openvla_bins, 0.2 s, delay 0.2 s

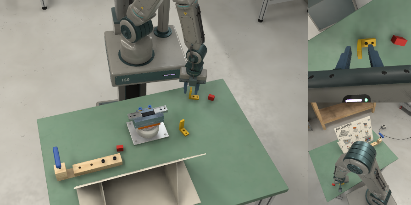R 161 -52 1687, -3 65 76, 99 10 -4, 36. Base. Camera 1292, 3 -65 -76

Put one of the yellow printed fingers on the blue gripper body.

128 128 128 128 128 128 0 128 128 128
